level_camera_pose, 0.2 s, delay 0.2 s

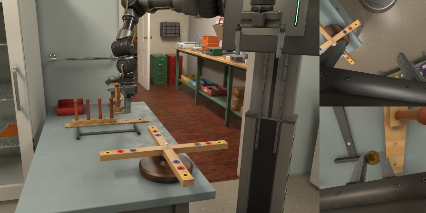R -147 395 1337, -1 100 0, -34 0 94, 27. L 301 85 921, 0 100 0, 87 0 -50, 110. Base. Camera 1300, 0 27 96, 100 -1 0
R463599584499600500466500594027 L575521480500600500587500450110 B500500500

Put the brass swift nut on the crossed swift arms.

R474595556500600500413500550001
